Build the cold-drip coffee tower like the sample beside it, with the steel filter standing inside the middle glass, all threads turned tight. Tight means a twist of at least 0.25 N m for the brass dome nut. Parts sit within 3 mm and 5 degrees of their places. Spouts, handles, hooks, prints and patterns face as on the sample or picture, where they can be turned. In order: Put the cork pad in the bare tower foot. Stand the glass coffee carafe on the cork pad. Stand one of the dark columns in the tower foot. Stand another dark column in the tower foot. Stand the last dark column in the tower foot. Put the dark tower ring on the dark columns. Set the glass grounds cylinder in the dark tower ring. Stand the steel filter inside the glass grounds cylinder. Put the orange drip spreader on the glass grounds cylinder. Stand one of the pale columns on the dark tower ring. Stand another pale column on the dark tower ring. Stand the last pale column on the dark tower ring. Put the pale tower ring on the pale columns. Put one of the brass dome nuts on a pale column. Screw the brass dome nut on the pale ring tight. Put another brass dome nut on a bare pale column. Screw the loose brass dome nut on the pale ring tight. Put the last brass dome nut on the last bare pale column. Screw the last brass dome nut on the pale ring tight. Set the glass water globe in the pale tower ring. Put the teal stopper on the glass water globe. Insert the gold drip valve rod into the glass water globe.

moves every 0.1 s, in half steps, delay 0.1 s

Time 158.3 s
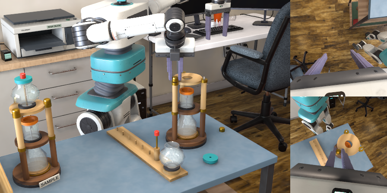C523 R525633593504588547600499493022e451587577 L588639756500600501415500447100e549593815

hold
R500502500499500501511
hold
R500502500500500500500
hold
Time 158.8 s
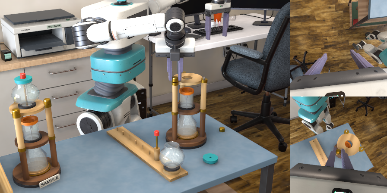C523 R525633593504588546600500493022e451587577 L588639756500600501415500447100e549593815

R500502500
hold
R500500500497498500500
R500498500493496501500
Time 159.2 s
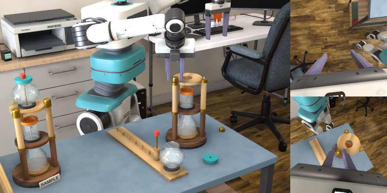C523 R525633593504588546600500493033e451588577 L588639756500600501415500447100e549593815

R500498500487492501500
R499502499482488501500
R499504499477486500500
R500504497473484498500
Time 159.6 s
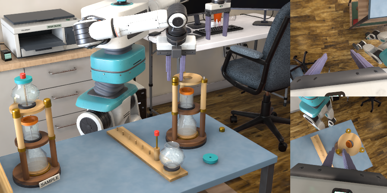C523 R525633593500593536600500500033e452586578 L589639756500600501415500447100e549593815

R500502497470482498500
R500504497470482498500
R500504497472484497500
R500504497475484497500
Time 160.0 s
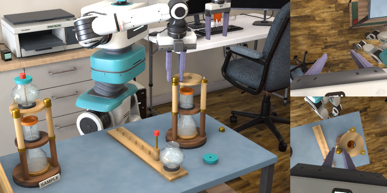C523 R525634592498599515599500514033e453583579 L589639756500600501415500447100e549593815

R500502497480486497500
R501502499486492497500e496488504
R500502500492490497500
R500500500496482499500
